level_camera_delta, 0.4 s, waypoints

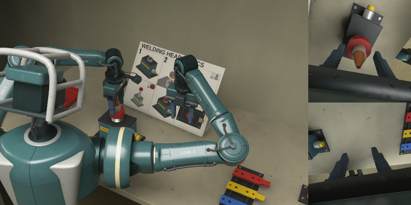R 114 779 982, 1 100 0, 91 -1 -41, 54. L -128 827 1101, 1 100 1, -35 1 -94, 67. Base. Camera 999, 1 59 81, 100 -2 0

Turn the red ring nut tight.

R500500500 L500519500500464500500 B500500500
